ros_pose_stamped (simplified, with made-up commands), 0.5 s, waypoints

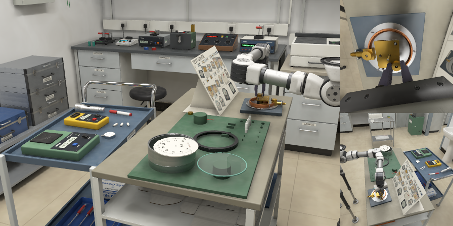R 562 -429 70, -1 0 -100, 97 24 -1, 22. Base. Camera 341 1399 632, 34 -87 -35, -93 -36 -2
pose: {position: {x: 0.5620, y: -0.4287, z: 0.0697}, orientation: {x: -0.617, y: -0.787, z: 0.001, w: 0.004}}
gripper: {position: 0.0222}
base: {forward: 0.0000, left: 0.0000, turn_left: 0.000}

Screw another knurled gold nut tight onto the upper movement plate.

pose: {position: {x: 0.5630, y: -0.4278, z: 0.0696}, orientation: {x: -0.580, y: -0.815, z: 0.001, w: 0.004}}
gripper: {position: 0.0372}
